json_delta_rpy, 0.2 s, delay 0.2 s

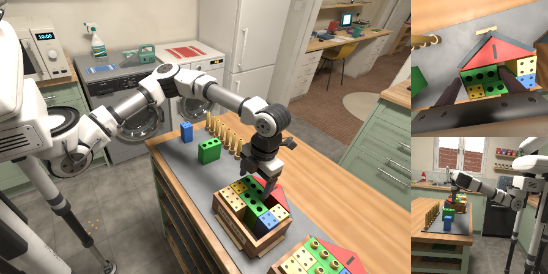R 668 -298 116, 0 0 -100, -2 -100 0, 86. Base. Camera 316 -536 606, 45 63 -63, 83 -55 4

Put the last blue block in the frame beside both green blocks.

{"arm": {"position": {"x": -1.6, "y": 42.2, "z": 1.4}}}
